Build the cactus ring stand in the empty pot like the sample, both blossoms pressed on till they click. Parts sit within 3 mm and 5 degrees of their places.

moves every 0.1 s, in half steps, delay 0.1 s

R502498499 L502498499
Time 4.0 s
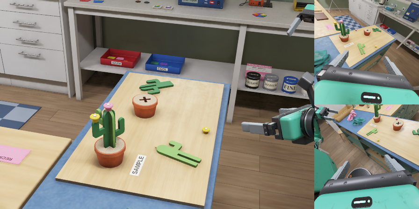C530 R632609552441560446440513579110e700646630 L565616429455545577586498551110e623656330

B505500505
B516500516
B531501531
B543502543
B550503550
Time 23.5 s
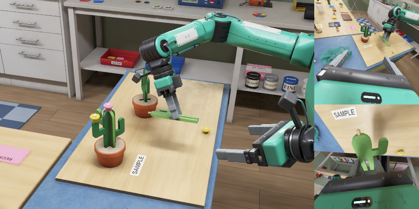C530 R522652492535586462518533593041e562611583 L544616406437545564570498571110e625656325

R479434553462458525500
R480438555462458527500
R480442555461460530500
R478444557461460532500
R478450557462462534500
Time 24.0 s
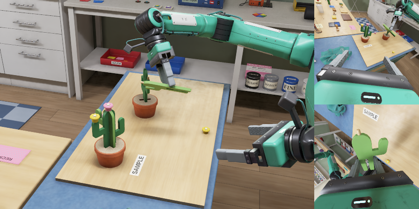C530 R516636505532578447476561575041e567614593 L544616406437545564570498571110e626656325

R478452557462464536500
R476456559462464538500
R477458561463464542500
R476462559465466543500
R476466559465470543500
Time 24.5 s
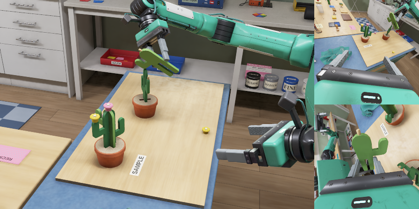C530 R508622522528565430429563530041e571619599 L544616406437545564570498571110e626656325

R477470561464470545500
R477474563464472547500
R477480561464474549500
R475486560465476553500
R478500557470478548500
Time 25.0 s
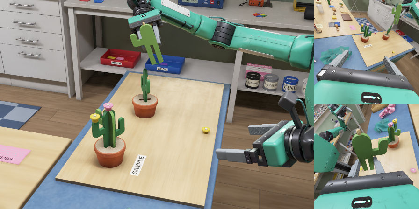C530 R501615539523550416404528491041e572624601 L544616406437545563570498571110e626656325

R481514550477484539500
R487526537484490525500
R493528520494496511500
R501520506
R504508501
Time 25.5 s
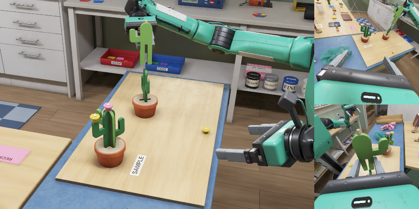C530 R496620549520542411402500478041e572629601 L544616406437545563570498571110e626656325

hold
R502498502
hold
R502502500
R502510500500498502500
R500518500
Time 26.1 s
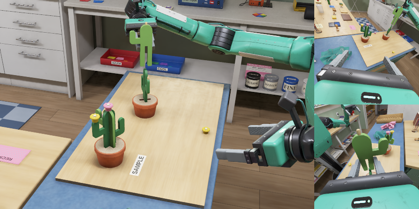C530 R496622549520542412402500478041e573630601 L544616406437545563570498571110e626656325

R500524502
R502532502
R504544501
R504552501
R502554502
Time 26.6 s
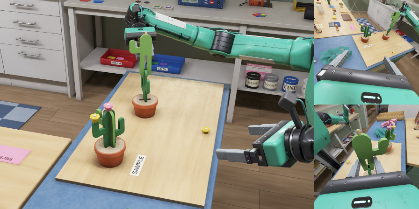C530 R496631549521542412403500477041e573634602 L544616406437545563570498571110e626656325

R502546502
R504534501
R504516501
R502506502
hold
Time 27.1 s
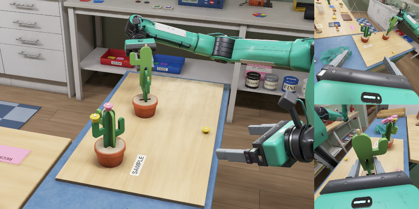C530 R496641549521542412403500477041e575640602 L544616406437545563570498571110e626656325

R502498500
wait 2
R504502499500498500500
R504506499
R502510500500498500500
R502510502e497498496
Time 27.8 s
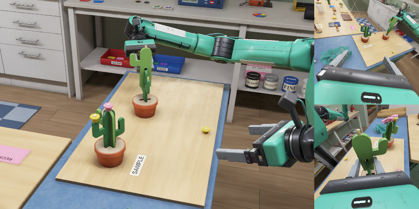C530 R496642549522542412403500476041e575640602 L544616406437545563570498571110e626656325

R504510501e500498500
R504508501
hold
hold
hold
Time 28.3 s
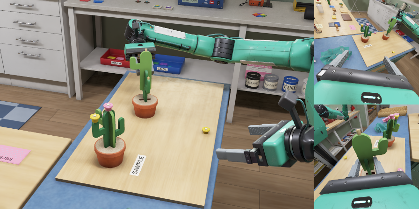C530 R496645549522542412403500476041e575641602 L544616406437545563570498571110e626656325

R502508502
R502518502
R502524502
R502526502
R502522502
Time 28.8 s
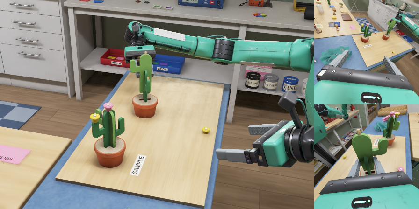C530 R496648549522542412403500476041e576642602 L544616406437545563570498571110e626656325

R502514502
R504506501
hold
R502498502
hold
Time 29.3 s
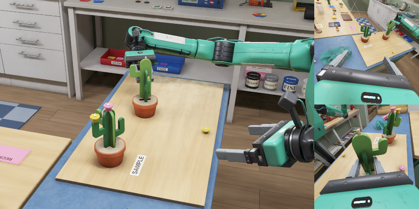C530 R496652549522542412403500476041e576644602 L544616406437545563570498571110e626656325

R502498500
R502500500
R504508499502502502500
R504514499504502501500
R502512502
R502508502
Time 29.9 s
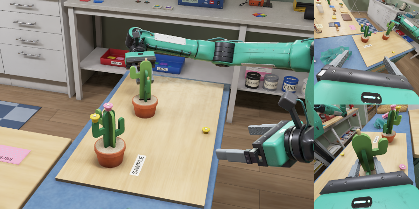C530 R496654549521544413403500477041e577645602 L544616406437545563570498571110e626656325

R502504500
R504502499
R504500497
hold
R502500502498500500500
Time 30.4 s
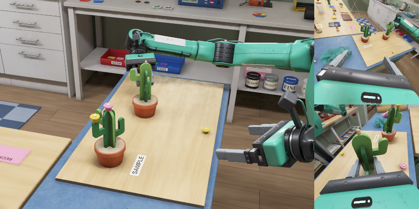C530 R496656548521544413403500477041e577645602 L544616406437545563570498571110e626656325

R503504504
R503506504496500501500
hold
R502500502
R502498502500500500500
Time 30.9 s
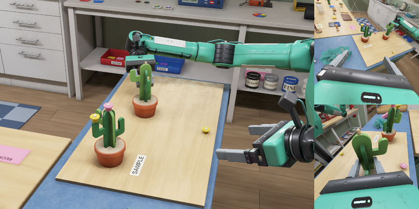C530 R496657549521542412403500477041e577646602 L544616406437545563570498571110e626656325

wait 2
R502506502
R502512502
R502518502
R502518502
R502516502
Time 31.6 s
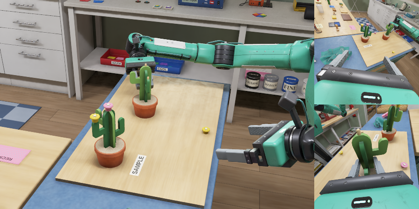C530 R496660549521542412403500477041e577647602 L544616406437545563570498571110e626656325

R502510502
R502504502
hold
hold
R502504502500500500517
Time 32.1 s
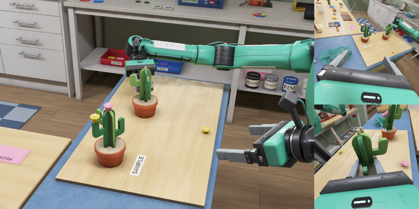C530 R496662549521542412403500477041e577648602 L544616406437545564570498571110e626656325

hold
hold
hold
hold
hold
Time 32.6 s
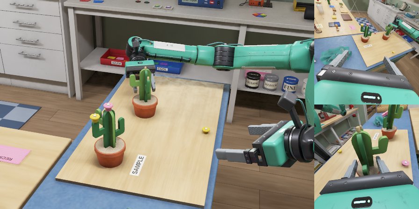C530 R496663549521542412403500477058e577649602 L544616406437545563570498571110e626656325

hold
hold
R500492510504500501500
R498486523509500502500
R495482538513500504500
R492474546517500503500
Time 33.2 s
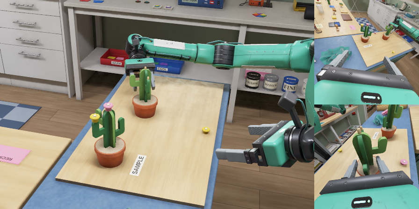C530 R495661551521545413403500477058e577647602 L544616406437545563570498571110e626656325

R495444548514502501500
R501414540511504502500
R521396525512508500500
R540394505516514497500
R561414480520522496500
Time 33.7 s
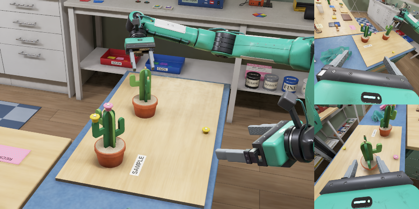C530 R495644562517556419402501480058e577634606 L544616406437545563570498571110e626656325

R579438457522526498500
R589466441522528498500
R589490431522528498500e558492548
R588512425520526498500e548488538
R586526425518524499500
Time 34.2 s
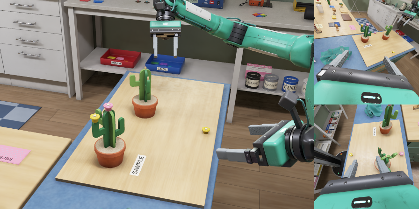C530 R516630550500572431400505505058e593630622 L544616406437545564570498571110e626656325

R582540426516524499500
R580552428514524499500
R575566431512522500500
R567576437512520500500
R559588444510518500500
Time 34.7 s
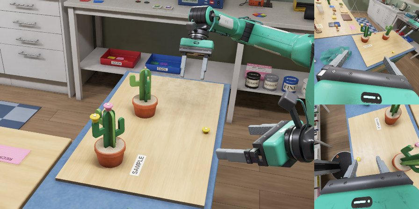C530 R538643530486582445404503529058e601629627 L544616406437545564570498571110e625656325

R550596454508516500500
R537596469
R523586479502502500500
R513562492
R506538497
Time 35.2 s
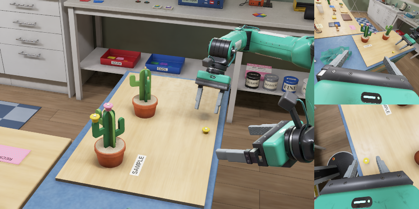C530 R550668518480586453408500540058e601638626 L544616406437545563570498571110e625656325

R504518501
hold
hold
hold
R501512496
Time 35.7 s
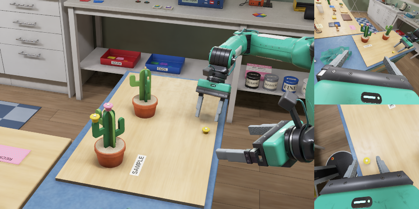C530 R550673518480586453408500540058e602641626 L544616406437545563570498571110e625656325

R502530489e495510495
R502540489
R501542496
R502532500
R502520502
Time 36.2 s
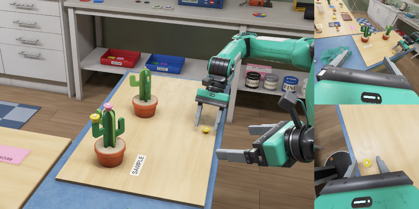C530 R550682516480586453408500540058e602644625 L544616406437545563570498571110e626656325

hold
hold
R502498500
hold
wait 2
R502498502500500502460
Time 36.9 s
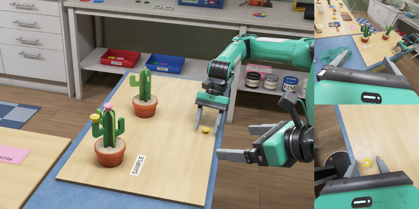C530 R550684516480586453408500540058e602646625 L544616406437545563570498571110e626656325

R502498502500500502460
R502498502500500500460
R502498502500500500473
hold
hold
R500492500
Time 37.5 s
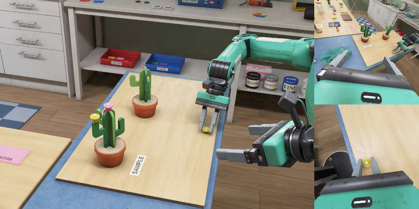C530 R550684516479586453408500540026e602645625 L544616406437545563570498571110e626656325

R500480500
R496454503502508498500
R485420509503522493500
R470402514506538491500
R458404516508550490500e451440477
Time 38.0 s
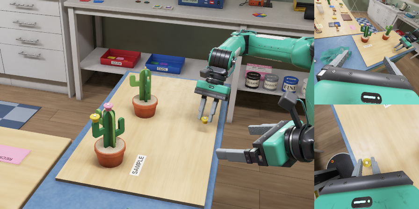C530 R548671517477587457413502550026e599641624 L544616406437545563570498571110e626656325

R449412520508558490500e450436473
R444422525509560492500
R440428526507562497500
R438432526506564499500
R438436528504566501500
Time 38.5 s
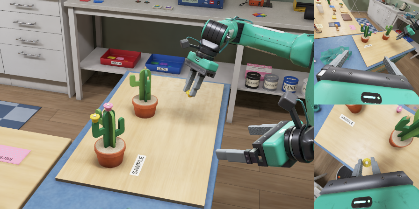C530 R533651522466592478449501586026e586625617 L544616406437545563570498571110e626656325

R438442528503564506500
R436446528504564509500
R434448529502566512500
R440456527501562514500
R448468524499554516500e482454469
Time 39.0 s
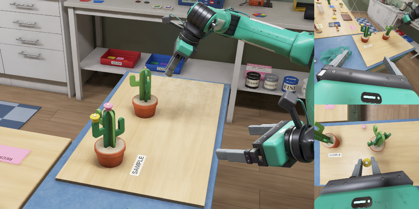C530 R515635530457590506509498600026e576613606 L544616406437545563570498571110e626656325

R459484520501540514500e492454481
R474498513500522508500
R487506508
hold
R501500504500500500500
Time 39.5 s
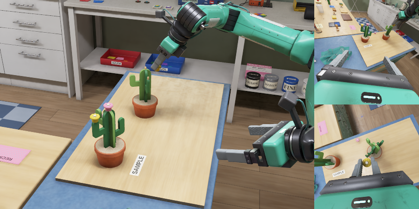C530 R504632534453586521540500592026e574606602 L544616406437545563570498571110e626656325

hold
hold
R497500505
R487502508
R480508512
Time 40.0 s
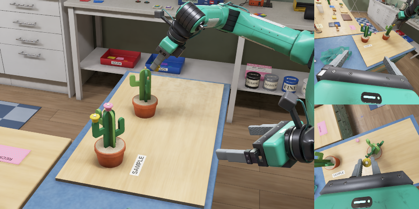C530 R504632534453586521540500592026e574607602 L544616406437545564570498571110e626656325

R476514513
R478520512
R486522511
R493518507
R499512504
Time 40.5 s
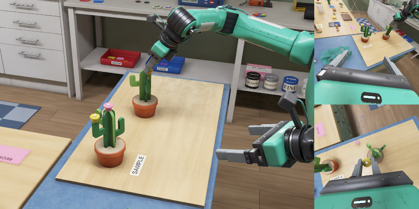C530 R497637537453586521540500592026e573609602 L544616406437545563570498571110e626656325

hold
R502500502
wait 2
R502502502
R502504502
R502506502
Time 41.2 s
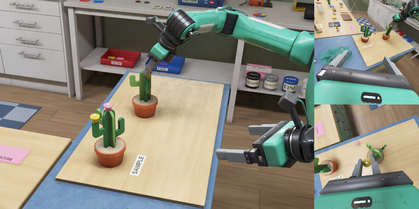C530 R497639537453586521540500592026e573611602 L544616406437545564570498571110e626656325

R502506502
R502508502
R503508504
R503508504
R502508502
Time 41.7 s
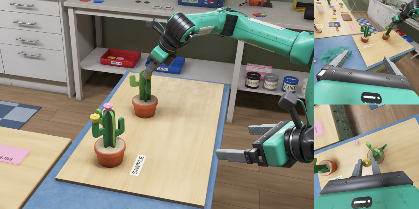C530 R497641537453586521540500592026e573612602 L544616406437545564570498571110e626656325

hold
hold
hold
R502510502
R502516502
R503520504
